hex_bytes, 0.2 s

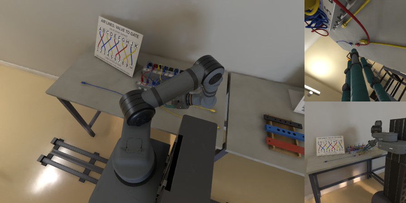R 20 730 519, -86 43 28, 42 90 -11, 30. Base. Camera 796, 0 82 57, 100 0 0

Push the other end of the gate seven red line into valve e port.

7C78779008BA823852C45800800800
